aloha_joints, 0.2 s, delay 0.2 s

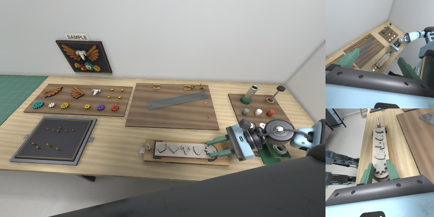R joints 22 82 -33 126 -56 34 -81, 327 -235 55, 14 82 -55, 99 -16 0, 36. L joints 122 32 -40 110 -76 89 18, 401 59 529, 27 -72 -64, -94 -35 0, 110. Torso joints 430. Base. Head -11 51. Camera 176 -15 533, 62 -12 -78, -20 -98 0
[2.135, 0.558, -0.691, 1.922, -1.327, 1.551, 0.321, 1.00, 0.380, 1.436, -0.573, 2.198, -0.975, 0.593, -1.412, 0.33, 0.430, 0.000, 0.000, 0.000, -0.200, 0.890]

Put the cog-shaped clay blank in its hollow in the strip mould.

[2.135, 0.558, -0.691, 1.922, -1.327, 1.550, 0.321, 1.00, 0.376, 1.423, -0.580, 2.189, -0.985, 0.592, -1.418, 0.30, 0.430, 0.000, 0.000, 0.000, -0.201, 0.889]
